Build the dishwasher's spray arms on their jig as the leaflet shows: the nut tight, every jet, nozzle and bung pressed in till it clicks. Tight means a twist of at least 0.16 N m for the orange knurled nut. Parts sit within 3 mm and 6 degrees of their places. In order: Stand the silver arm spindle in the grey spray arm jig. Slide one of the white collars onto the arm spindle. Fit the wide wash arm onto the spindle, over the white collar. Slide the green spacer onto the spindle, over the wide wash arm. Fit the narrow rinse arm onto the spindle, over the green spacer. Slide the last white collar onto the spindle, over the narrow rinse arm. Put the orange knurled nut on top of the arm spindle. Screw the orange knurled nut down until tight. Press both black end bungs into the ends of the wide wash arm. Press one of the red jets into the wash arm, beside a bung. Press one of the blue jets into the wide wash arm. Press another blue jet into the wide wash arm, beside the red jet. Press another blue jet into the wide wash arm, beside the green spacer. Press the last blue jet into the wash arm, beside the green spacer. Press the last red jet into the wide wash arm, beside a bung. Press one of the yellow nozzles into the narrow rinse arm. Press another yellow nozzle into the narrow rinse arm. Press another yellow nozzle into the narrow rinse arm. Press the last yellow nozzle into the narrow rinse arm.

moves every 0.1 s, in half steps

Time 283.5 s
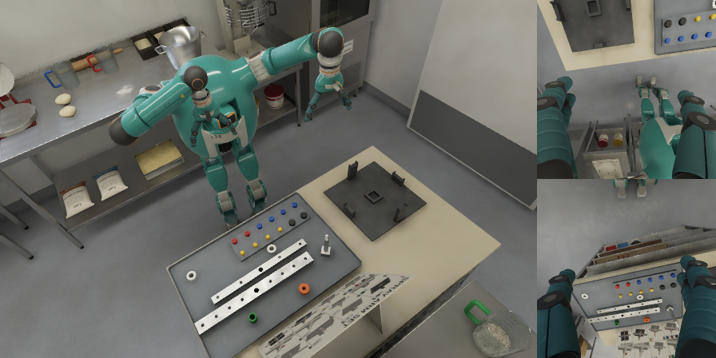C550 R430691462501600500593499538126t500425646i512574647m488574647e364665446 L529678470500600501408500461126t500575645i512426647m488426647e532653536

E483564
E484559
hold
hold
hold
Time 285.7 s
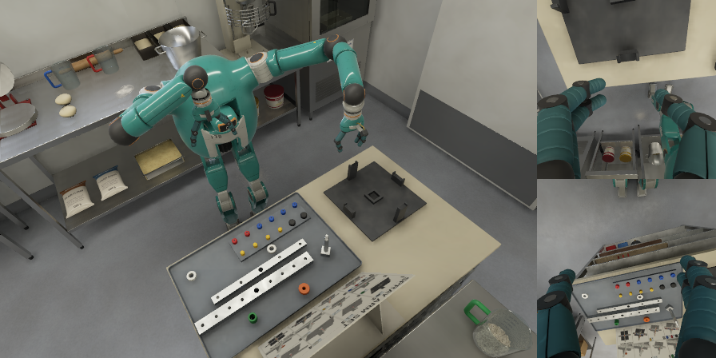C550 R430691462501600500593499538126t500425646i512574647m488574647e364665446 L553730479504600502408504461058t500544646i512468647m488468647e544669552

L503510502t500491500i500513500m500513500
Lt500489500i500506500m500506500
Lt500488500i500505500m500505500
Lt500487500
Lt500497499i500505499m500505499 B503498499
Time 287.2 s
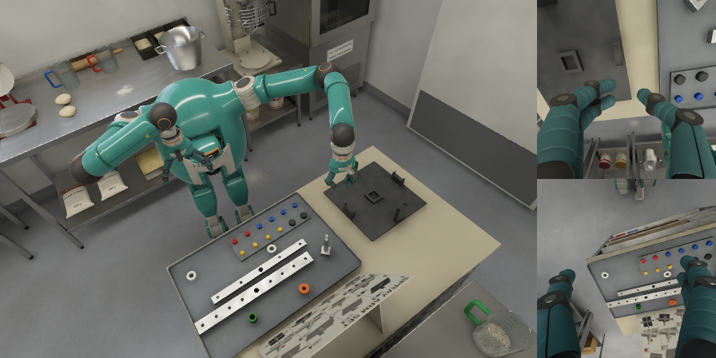C550 R413691417501600500594499533126t500425646i512574647m488574647e348665407 L537730429504600501407504465026t500522645i512479647m488479647e533669506

B545464491
B543466492
B540469493
B536472493
B532475494
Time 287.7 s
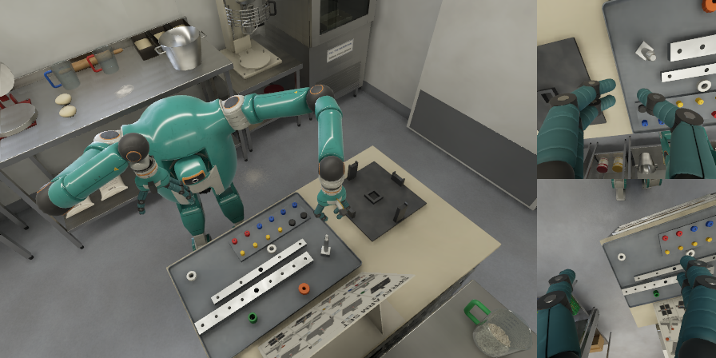C550 R401691390501600500595499530126t500425646i512574647m488574647e335665381 L526730398504600501406505468026t500522645i512479647m488479647e523669474

B526480496
B520485497
B512490497
B505496499
hold
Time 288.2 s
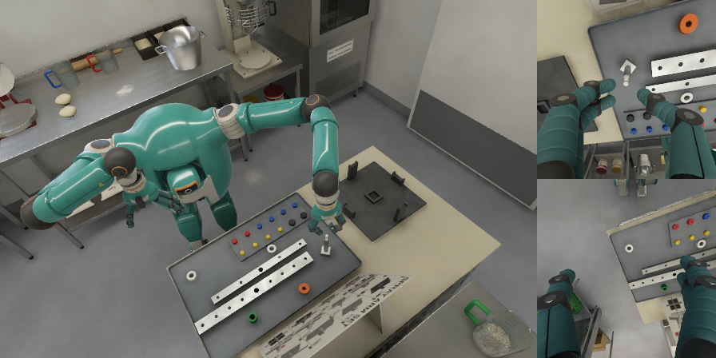C550 R397691381501600500595499530126t500425646i512574647m488574647e330665370 L522730388504600501405505468026t500522645i512479647m488479647e519669461

hold
hold
hold
hold
hold
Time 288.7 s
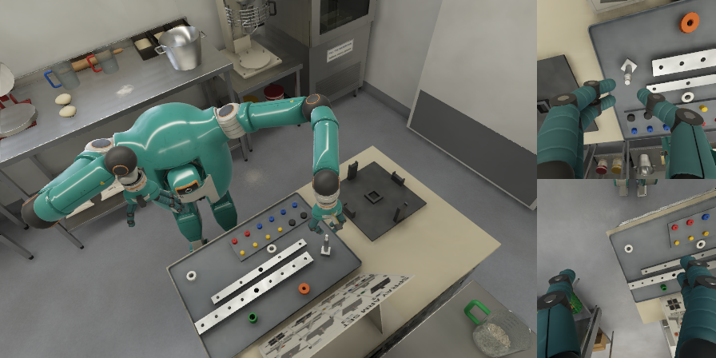C550 R397691381501600500595499530126t500425646i512574647m488574647e330665371 L522730388504600501405504468026t500522645i512479647m488479647e519669462

hold
E505501
E526501
E558500
E588500
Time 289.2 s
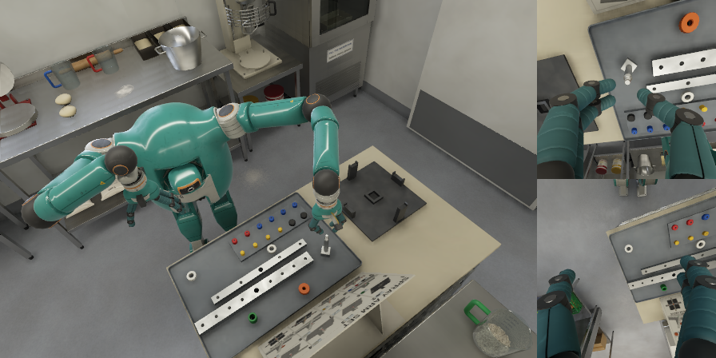C550 R397691381501600500595499530126t500425646i512574647m488574647e330665371 L522730388504600501405504468026t500522645i512479647m488479647e519669462

E605500
E602500
E580500
hold
hold
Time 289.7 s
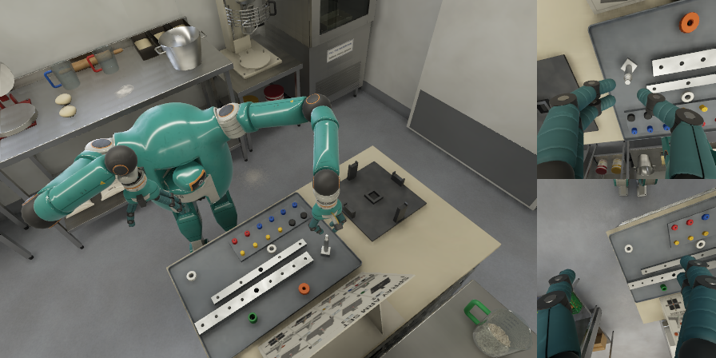C550 R397691381501600500595499530126t500425646i512574647m488574647e330665371 L522730388504600501405504468026t500522645i512479647m488479647e519669462

hold
hold
hold
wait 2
L497518499
L493536500
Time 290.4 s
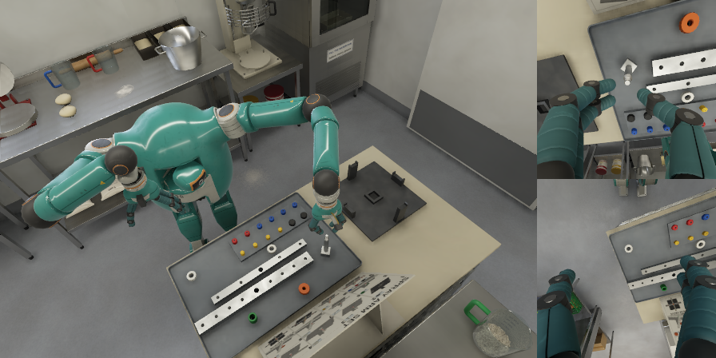C550 R397691381501600500595499530126t500425646i512574647m488574647e330665371 L522731388504600501405504468026t500522645i512479647m488479647e519670462

L493540500
L496536500
L496548500
L498564501
L500576500
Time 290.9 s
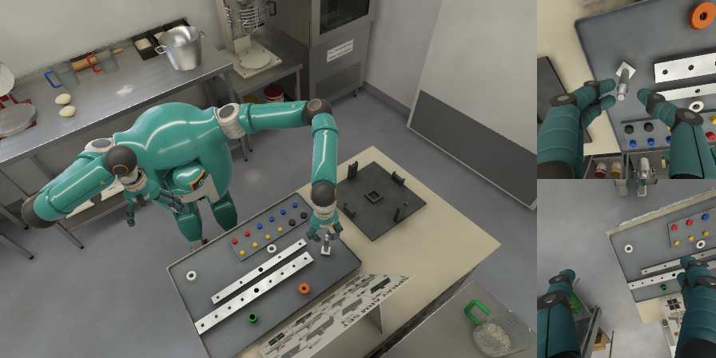C550 R397691381501600500595499530126t500425646i512574647m488574647e330665371 L521745388504600501405505468026t500522645i512479647m488479647e520674461

L500578500
L500564500
L500546500
L500524500
hold
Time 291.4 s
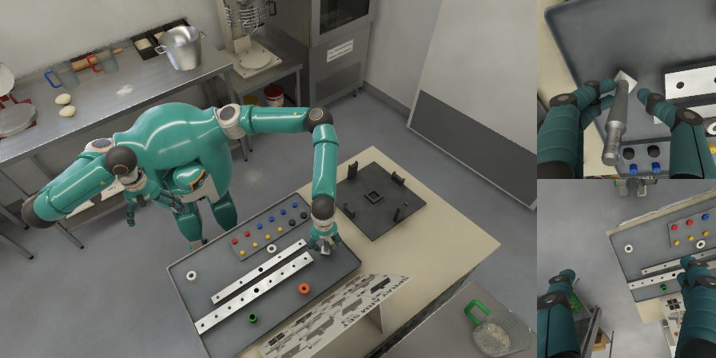C550 R397691381501600500595499530126t500425646i512574647m488574647e330665371 L521760388504600501405504468026t500522645i512479647m488479647e521680459

hold
Lt500496500i500504500m500504500
Lt500492500i500508500m500508500
Lt500494499i500505499m500505499
Lt500498500i500503500m500503500
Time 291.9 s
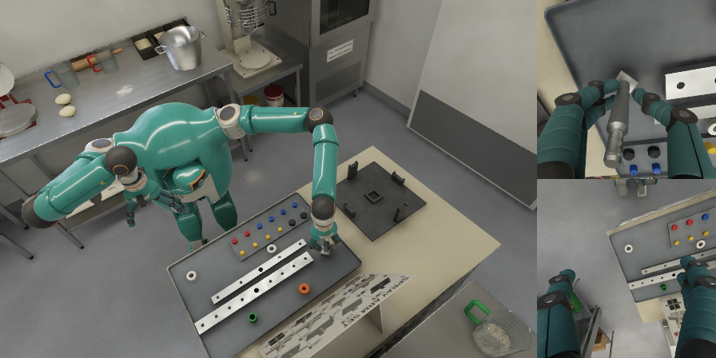C550 R397691381501600500595499530126t500425646i512574647m488574647e330665371 L521760388504600501405504468014t500516645i512484647m488485646e521680459

Lt500496500i500499500m500505500
Li500499500
Lt500499499i500502499m500501499
Lt500491496i500511497m500507497
Lt500484492i500517494m500512494
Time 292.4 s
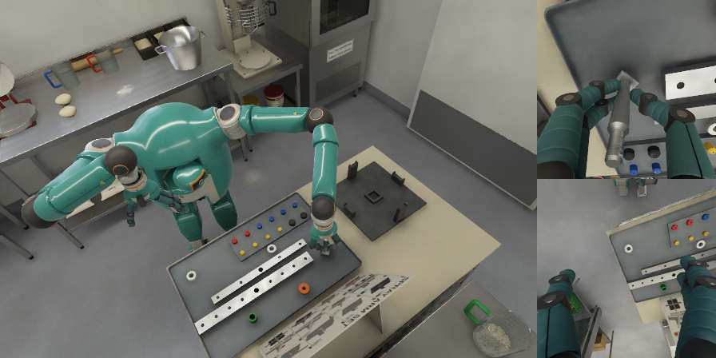C550 R397691381501600500595499530126t500425646i512574647m488574647e330665371 L521760388504600501405504468006t500511644i512486646m488490645e521680459

Lt500481491i500518493m500515494
Lt500488495i500512496m500506498
Lt500490495i500513495m500500501
Lt500491496i500514495m500497502
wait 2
L502472499t500492496i500513495m500496501e498484504
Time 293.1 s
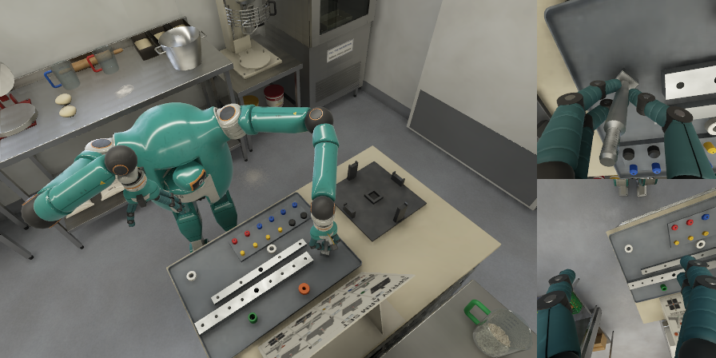C550 R397691381501600500595499530126t500425646i512574647m488574647e330665371 L521759388504600501405505468001t500509644i512485647m488496643e521680459

L505444504501498502500t500493497m500496502e497472511
L522432522500490500500
L541440545500480500500
L558458563500474500500t500491496i500514494m500498501
L565476571501470502500i500515494
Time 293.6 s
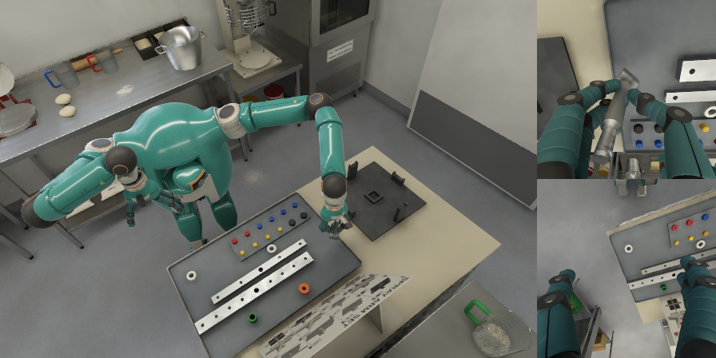C550 R397691381501600500595499530126t500425646i512574647m488574647e330665371 L531745399504600502411504454001t500509644i512485647m488496644e522674469

L567486574501468502500t500490495i500516493
L569488573500468500500t500491496
L569490573500470500500
L569492573500470500500i500515494m500497501
L570496575502468499500
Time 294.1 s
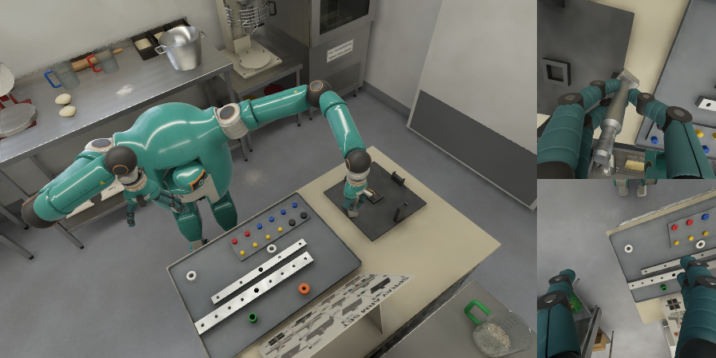C550 R397691381501600500595499530126t500425646i512574647m488574647e330665371 L550742419502600503429503429001t500509644i512485647m488495644e523673486

L570500575502468499500
L569504573502470499500t500492496
L569510573502470499500m500496502
L566516572499470498500
L563522567499472498500
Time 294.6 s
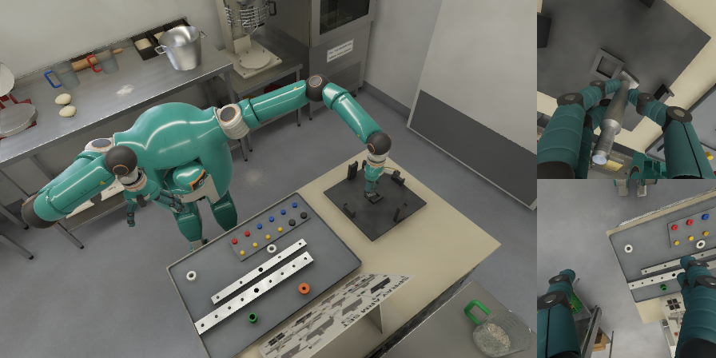C550 R397691381501600500595499530126t500425646i512574647m488574647e330665371 L568745440502600504453504412001t500509644i512485647m488495644e522673495

L545530548502480499500
L523534526502488499500
L508522509
hold
hold
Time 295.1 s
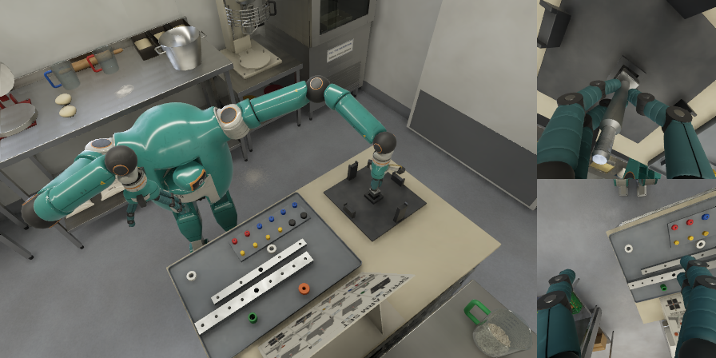C550 R397691381501600500595499530126t500425646i512574647m488574647e330665371 L573751445502600504460505409001t500509644i512485647m488495644e522674495

hold
L499504498499496498500
L496510498498490497500
L496512498499490498500
L497510499499492498500
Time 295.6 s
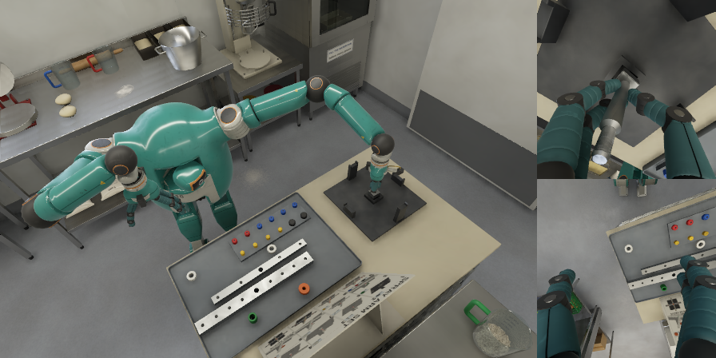C550 R397691381501600500595499530126t500425646i512574647m488574647e330665371 L573753444503600503465504406001t500509644i512485647m488495644e522674495

L497514499t500493496i500515493m500495502
L500516500
L500518500
L498520501t500492496i500518492m500497501
L496518500t500489495i500521490m500502500
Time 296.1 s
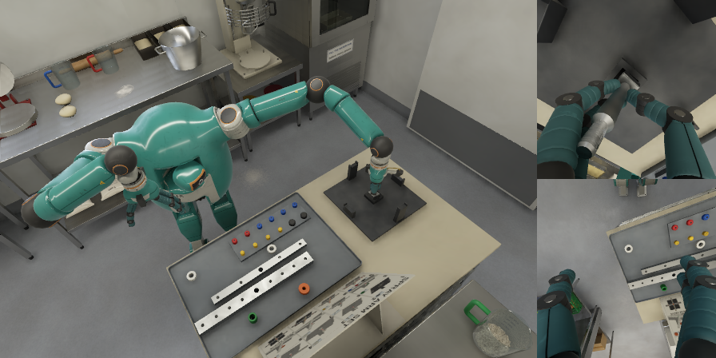C550 R397691382501600500595499530126t500425646i512574647m488574647e330665371 L573756444504600503467504406001t500507642i512485646m488493644e523675495

Lt500488495i500523490m500504499
Li500522490
Li500521491
L496512500
L496498500
L496484500501500502500
L497474499t500488494i500523489m500501499
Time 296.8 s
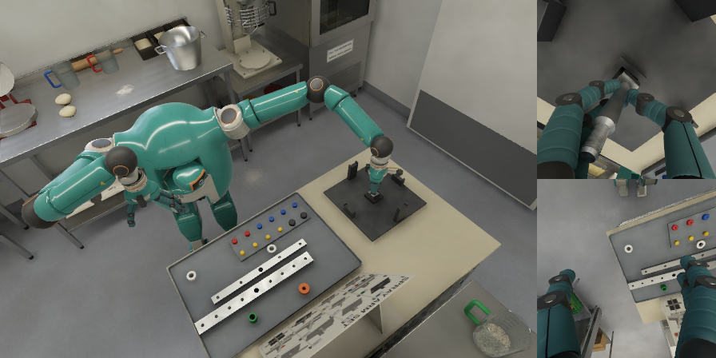C550 R398691381501600500595499530126t500425646i512574647m488574647e330665371 L573755444504600503467505406000t500507643i512485646m488496644e522675495

L498470501t500489494i500521490m500499500
L498482501t500490495i500520492
Li500520491m500499501
L502498499i500521491
Lt500491496m500499501
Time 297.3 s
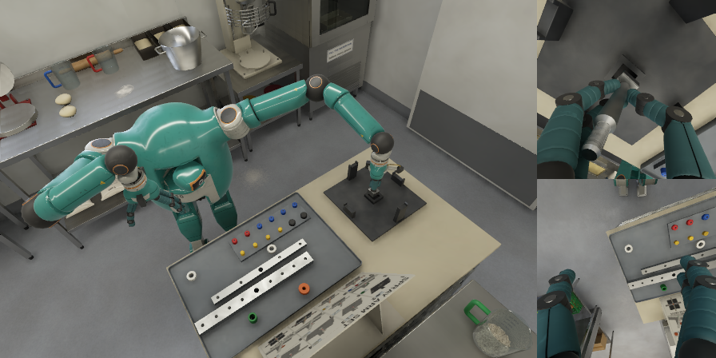C550 R397691381501600500595499530126t500425646i512574647m488574647e330665371 L572751444504600503467504406000t500507643i512484646m488495644e522674496

L499500498i500519491
L499508498t500492496i500518492m500498501
L500518500m500497501
L500520500t500493496m500496501
L500520500t500493497i500517493
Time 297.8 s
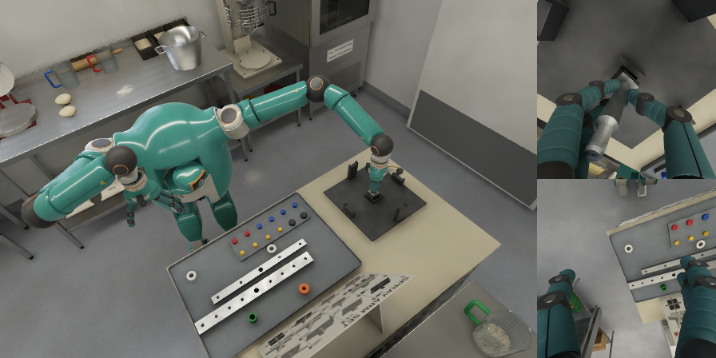C550 R397691381501600500595499530126t500425646i512574647m488574647e330665371 L572755444504600503467504406001t500508643i512485646m488495645e522675495

L500518500
L498518501i500520491m500497501
L498516501t500492496
Li500519491m500498501
L497514499501500502500t500491496
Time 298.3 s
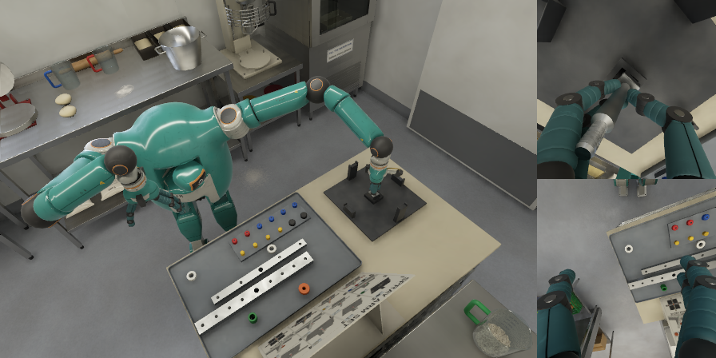C550 R397691382501600500595499530126t500425646i512574647m488574647e330665371 L573756444504600503467504406000t500508643i512485646m488495644e523675495

Lt500489495i500522490m500499501
L496510500t500488495i500524489m500500501
L496498500i500523489
L497484499
L498474501t500488494i500522490
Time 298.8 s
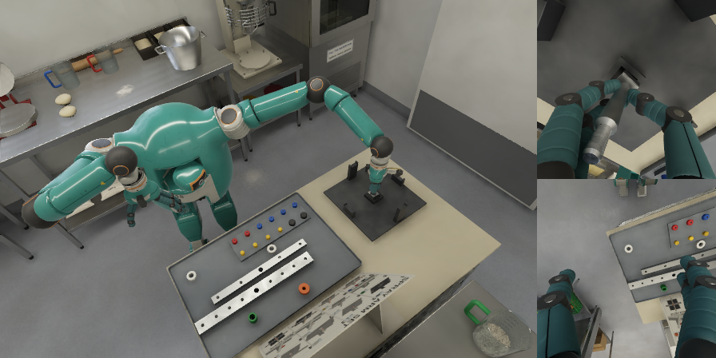C550 R398691381501600500595499530126t500425646i512574647m488574647e330665371 L572755444503600503467504406000t500508643i512485646m488495645e523675495

L498470501t500489494i500521491m500499500
L498482501t500490495i500520491m500498500
L500494500t500491496i500519492m500497501
L502498499t500492496
Lm500497501
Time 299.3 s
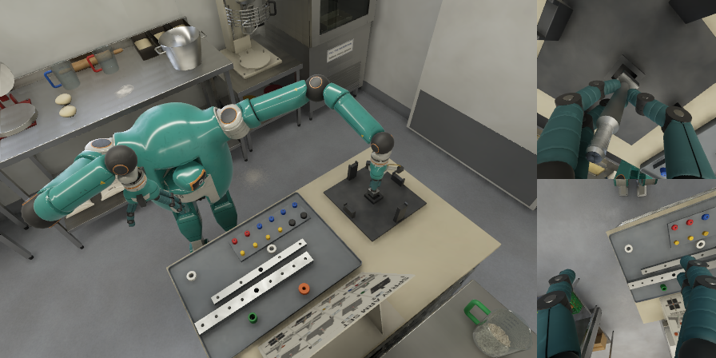C550 R398691381501600500595499530126t500425646i512574647m488574647e330665371 L572751444504600503467504406001t500508643i512485646m488495645e522674496

L500500500i500518492
L500508500t500492496
L500518500m500496501
L500520500
L500520500
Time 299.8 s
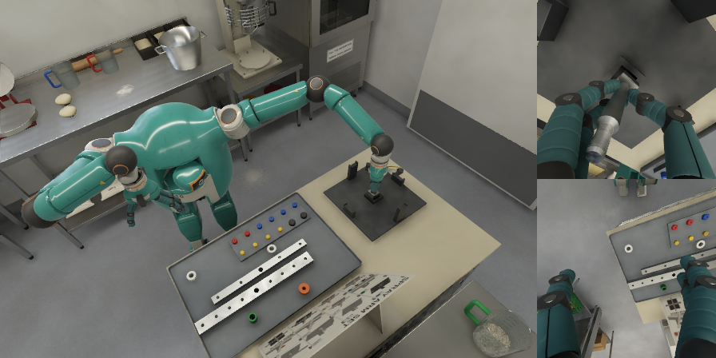C550 R397691381501600500595499530126t500425646i512574647m488574647e330665371 L573754444504600503467504406001t500508643i512485646m488495644e522675495

L500518500i500520491m500497501
L498518501
hold
Lt500490496i500521491m500499501
Lt500489495i500523489m500500501
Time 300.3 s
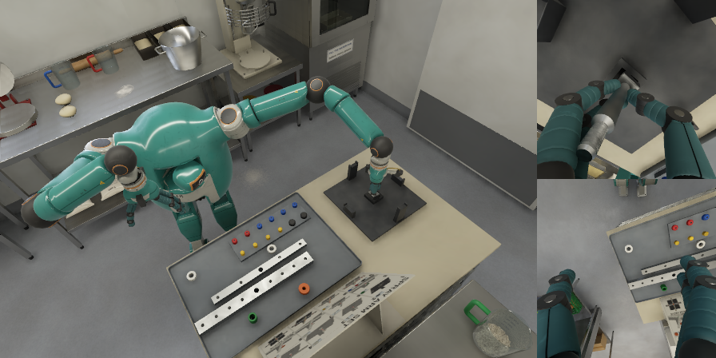C550 R397691381501600500595499530126t500425646i512574647m488574647e330665371 L573756444504600503467504406000t500507643i512485646m488495644e523675495

hold
Li500522490
L497498499
L497484499
L498474501
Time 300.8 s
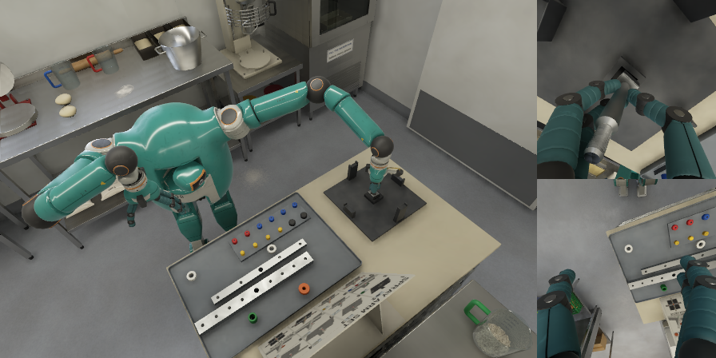C550 R398691381501600500595499530126t500425646i512574647m488574647e330665371 L573754444503600503467504406000t500508643i512485646m488496645e523675495

L498468501t500490495i500520491m500498500
Lt500491496m500497501
L500494500i500519492
Lm500497501
hold
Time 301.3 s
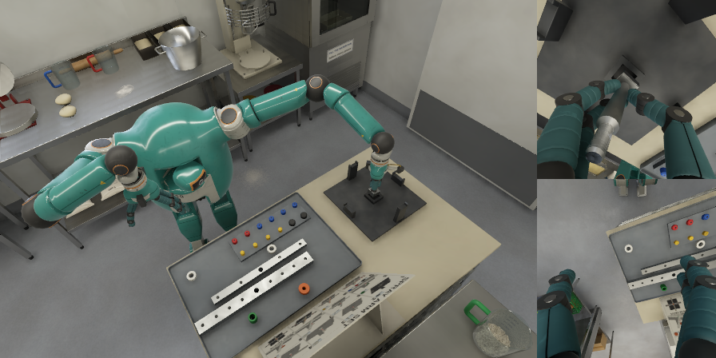C550 R398691381501600500595499530126t500425646i512574647m488574647e330665371 L573751444504600503467504406001t500508643i512485646m488495645e522674496

hold
L496508500496496498500t500492496i500518492m500496501
L493516500493494497500
L494520501
L498520501i500520491m500497501
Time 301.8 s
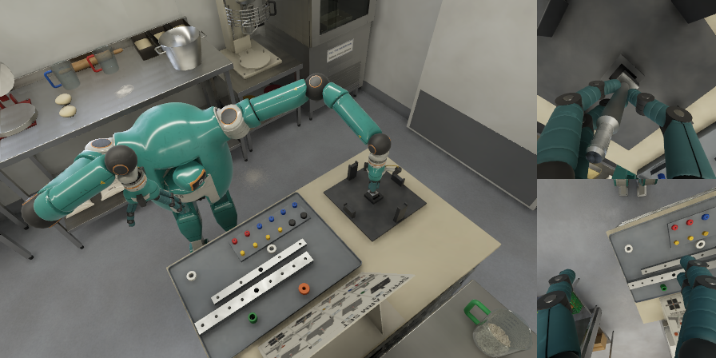C550 R397691382501600500595499530126t500425646i512574647m488574647e330665371 L572755444505600500470502405001t500508643i512485646m488495644e522674498

L499520498
L498518501500500500500
L500516504t500489495i500520491
Lt500487494i500521490m500498501
L502516503t500486493
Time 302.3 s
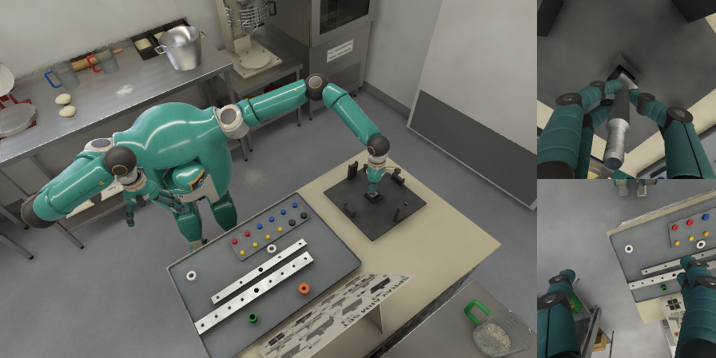C550 R397691381501600500595499530126t500425646i512574647m488574647e330665371 L571756444506600500470501405000t500509643i512487645m488496644e522674497

Li500522490
L499512503
L499500503i500521491
L502486503
L502474503
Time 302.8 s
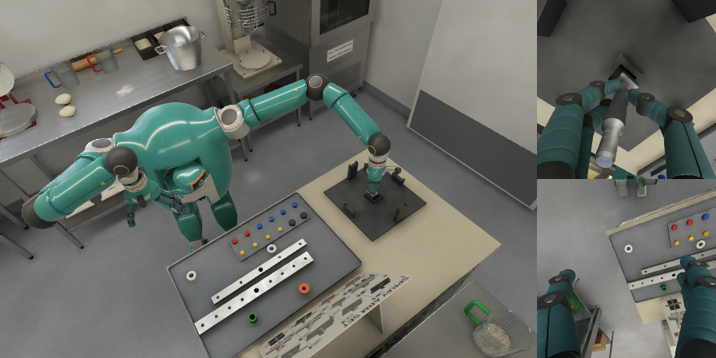C550 R398691381501600500595499530126t500425646i512574647m488574647e330665371 L572754444505600500470502405001t500508643i512486645m488495644e522674498

L500470500
L497480499
hold
Lt500488494i500522490
hold
L500500500
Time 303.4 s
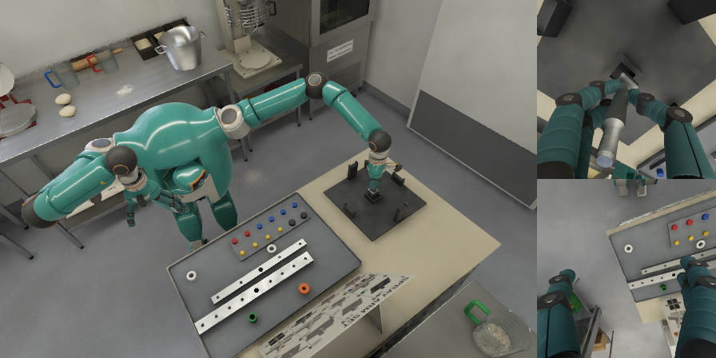C550 R398691381501600500595499530126t500425646i512574647m488574647e330665371 L572751444505600500469502405001t500508643i512486645m488495644e521673499

L502508499500498496500
L503518501500498493500
L503520501500498493500
L503518501500498493500
L503516501
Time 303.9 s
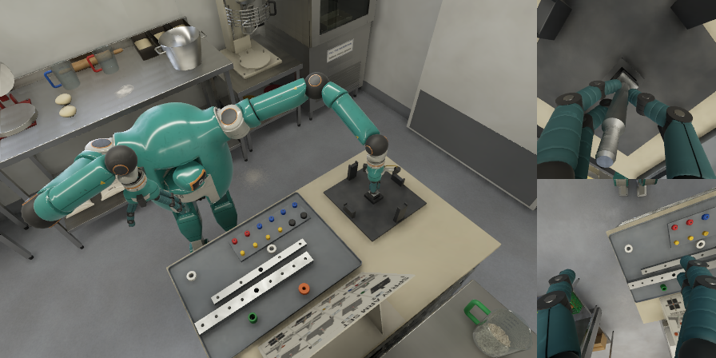C550 R397691381501600500595499530126t500425646i512574647m488574647e330665371 L572755444510599500471503404001t500508643i512486645m488495644e522674499

L501518502
L500520500i500520491m500498501
L497526499
L497526499
L495522499t500487493i500518494m500507496
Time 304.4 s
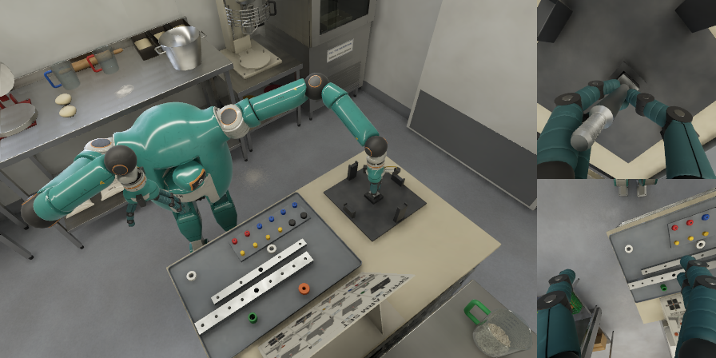C550 R397691382501600500595499530126t500425646i512574647m488574647e330665371 L574757445512599500472503404000t500507642i512484646m488496643e522674498

L492520498501500502500
hold
Lt500490496i500521492m500505498
L492508498
L492496498
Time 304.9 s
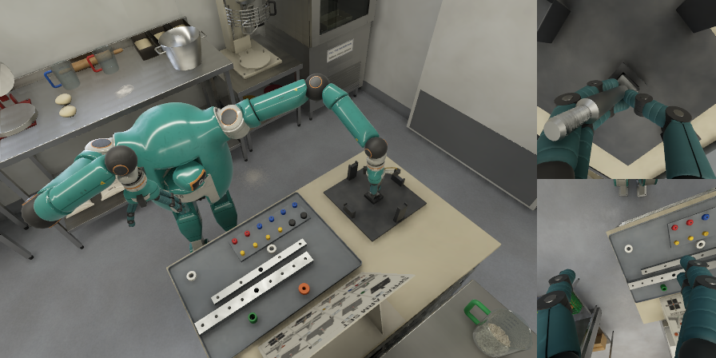C550 R397691382501600500595499530126t500425646i512574647m488574647e330665371 L574758444512599500472503404000t500504641i512482647m488498642e522674498

L493482500
L494474501
L498472501
L500482500
L500494500t500491495i500519492m500503499
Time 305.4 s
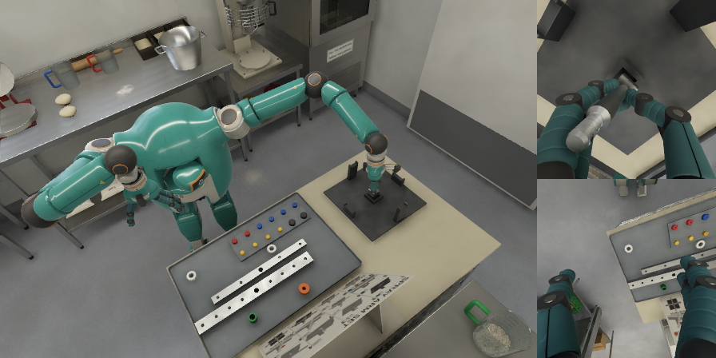C550 R397691382501600500595499530126t500425646i512574647m488574647e330665371 L573753444511599500472503404000t500506642i512483647m488498642e521673499

Lt500491496m500502499
Lt500492497i500519493m500502500
L500498500502500499500i500518493m500501500
L499502498504500495500t500492497
L498506497507502489500t500493497i500516494m500499500
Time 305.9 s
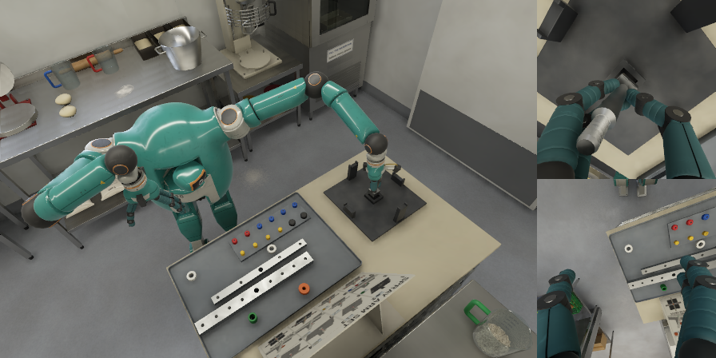C550 R397691382501600500595499530126t500425646i512574647m488574647e330665371 L573753444513599502472505404000t500507643i512484647m488498643e521673499

L498508497508502486500t500495498i500514495
L498506497508502486500t500496498i500513495m500497501
L496506498508502486500t500497498
L497504499508500486500t500498499i500512496m500497502
L499502498505500492500m500496502
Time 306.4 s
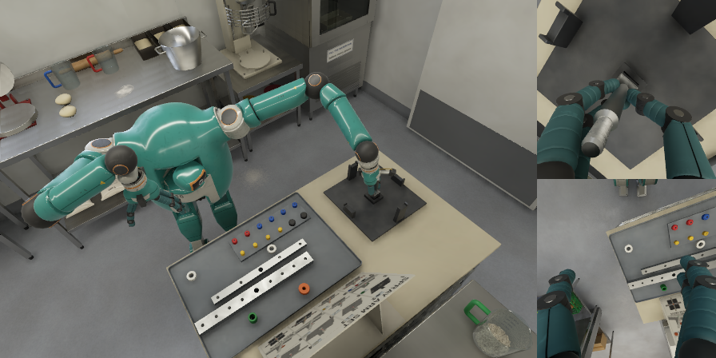C550 R397691381501600500595499530126t500425646i512574647m488574647e330665371 L573755444526596509472516405000t500508643i512484647m488498643e522673499

Lt500496498m500497501
hold
Lt500496498i500511496
hold
L501500502498502501500
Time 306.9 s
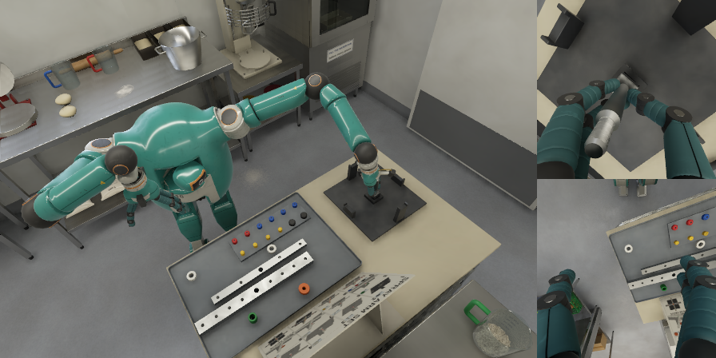C550 R397691381501600500595499530126t500425646i512574647m488574647e330665371 L573755444526596509472517406000t500508643i512484648m488497643e522674498

L502498503496504505500
L500498504494504506500t500495498i500512496
L500498504494504506500
hold
hold
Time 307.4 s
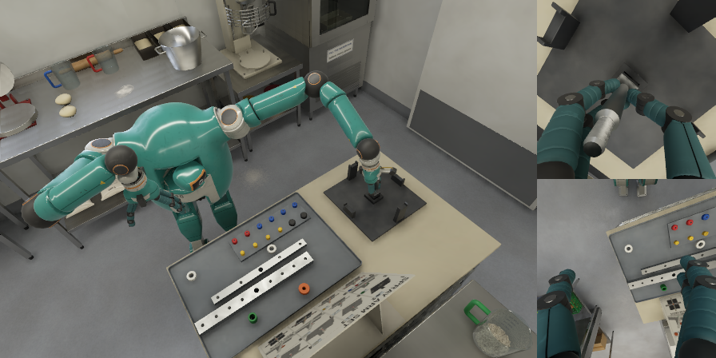C550 R397691382501600500595499530126t500425646i512574647m488574647e330665371 L573755444523597505468512406000t500508643i512484648m488497643e521673500

hold
L500500500t500496498m500496502
L499504498
L499510498i500511495m500495502
L500516500
L500518500
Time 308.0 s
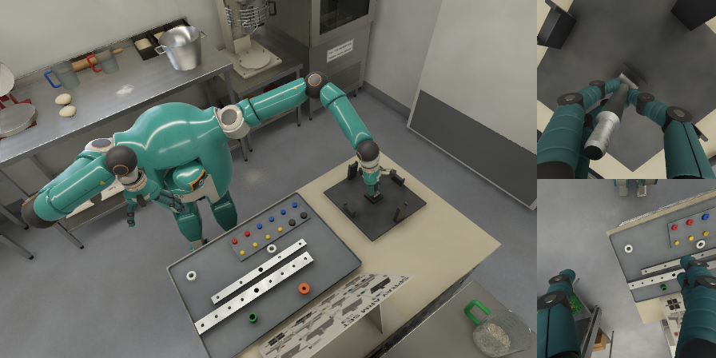C550 R397691381501600500595499530126t500425646i512574647m488574647e330665371 L573757444523597505468512406001t500508643i512484647m488497643e521673499

L498516501t500495498m500496502
Lt500494497i500513495m500497501
L500502500m500498501
hold
Lt500493497
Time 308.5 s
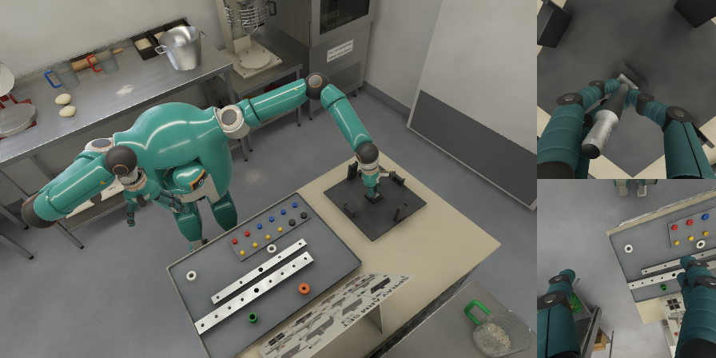C550 R397691381501600500595499530126t500425646i512574647m488574647e330665371 L573760444523597505468512406000t500508643i512484647m488497643e522674499

Lt500495498i500511496m500499501
Lt500498499i500504499
Lt500501500i500499500m500499500
L500500500t500502500i500498500m500497500
Lt500504500i500497499m500496500
